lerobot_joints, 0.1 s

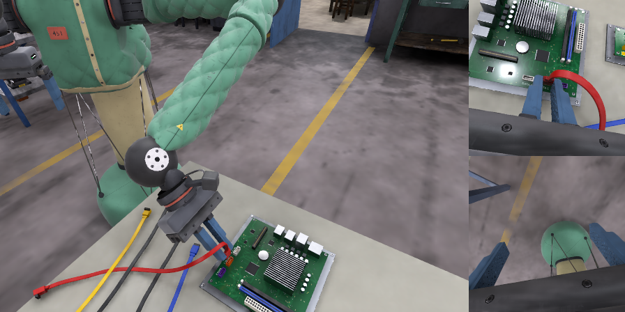R joints 97 24 -84 112 -81 96 -92, 638 64 219, 0 0 -100, 0 -100 0, 110. L joints 104 46 -122 89 57 -73 104, 946 457 47, 41 50 -76, 77 -63 0, 13. Torso joints 585. Camera 1224 461 505, -77 7 -64, 12 99 -3
{"right_j1.pos": 96.8, "right_j2.pos": 24.5, "right_j3.pos": -84.0, "right_j4.pos": 111.9, "right_j5.pos": -81.4, "right_j6.pos": 95.9, "right_j7.pos": -91.9, "right_grip.pos": 100, "left_j1.pos": 104.0, "left_j2.pos": 46.2, "left_j3.pos": -122.0, "left_j4.pos": 89.4, "left_j5.pos": 57.2, "left_j6.pos": -73.1, "left_j7.pos": 104.0, "left_grip.pos": 12, "t1.pos": 584.6}

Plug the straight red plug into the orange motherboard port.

{"right_j1.pos": 96.8, "right_j2.pos": 24.5, "right_j3.pos": -84.0, "right_j4.pos": 111.9, "right_j5.pos": -81.4, "right_j6.pos": 95.9, "right_j7.pos": -91.9, "right_grip.pos": 100, "left_j1.pos": 103.8, "left_j2.pos": 46.1, "left_j3.pos": -122.0, "left_j4.pos": 89.0, "left_j5.pos": 57.3, "left_j6.pos": -73.2, "left_j7.pos": 104.2, "left_grip.pos": 0, "t1.pos": 584.6}
